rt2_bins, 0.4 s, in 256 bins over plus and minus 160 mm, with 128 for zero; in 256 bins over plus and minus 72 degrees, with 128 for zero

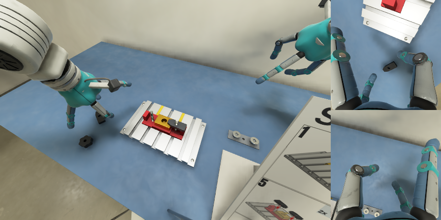R 433 -376 164, 49 -11 -86, -77 -52 -37, 43, tips 0 -28 123, 93 0 112, 0 28 123, -96 0 109. L 395 149 84, 26 -11 -96, -81 -57 -15, 65, tips 0 39 123, 96 0 109, 0 -39 123, -96 0 108. Base. Head -6 52. Camera 150 -8 353, 61 -6 -79, -10 -99 0

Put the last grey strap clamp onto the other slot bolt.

0 128 128 128 128 128 128 168 128 128 128 128 128 128 128 128 128 128 128 128 139 163 111 139 152 120 123 128 128 128 128 128 128 128 128 128 128 128 128 128 128 128 128 128
